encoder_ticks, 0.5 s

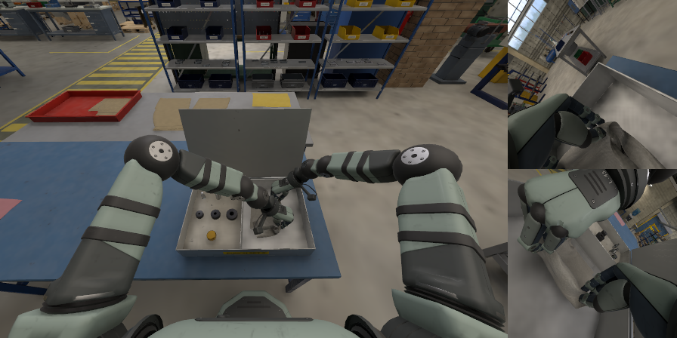R joints 108 24 33 86 2 -31 -101, 508 -102 65, 0 0 -100, -1 100 0, 0, tips 14 32 105, 20 44 106, 4 41 105, -8 36 47. L joints 107 0 46 99 8 -4 -78, 395 -106 64, 0 1 -100, -1 100 1, 0, tips 11 -28 105, 20 -40 105, 4 -41 106, -8 -36 47. Torso joints 804. Base. Head 0 49. Camera 134 -2 684, 66 0 -75, 0 -100 0
3273,2324,2421,3031,2074,1690,895,0,14,32,105,20,44,106,4,41,105,-8,36,47,3264,2051,2566,3178,2137,2003,1156,0,11,-28,105,20,-40,105,4,-41,106,-8,-36,47,804,0,0,2048,2049,2602

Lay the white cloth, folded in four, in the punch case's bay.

3226,2350,2386,2989,2041,1672,849,0,14,46,100,18,37,103,4,36,102,-8,35,47,3195,1972,2562,3076,2134,2007,1162,0,14,-41,100,18,-35,103,5,-36,102,-8,-36,47,804,0,0,2048,2048,2601
